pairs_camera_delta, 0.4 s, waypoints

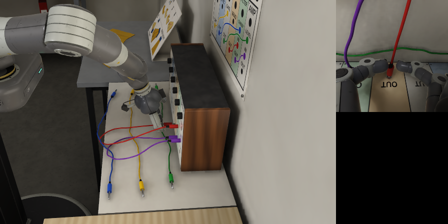R -26 48 1324, 34 70 62, -12 -63 77, 13, tips 0 -19 158, 30 124 158, 0 18 160, -30 125 157. Camera 835, 3 -82 -57

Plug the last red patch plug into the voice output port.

position x=+0 y=+0 z=+0 grip=-10 thumb thumb_x=+0 thumb_y=+5 thumb_z=+0 index index_x=+0 index_y=+1 index_z=+0 middle middle_x=+0 middle_y=-5 middle_z=+0 ring ring_x=+0 ring_y=-1 ring_z=+0
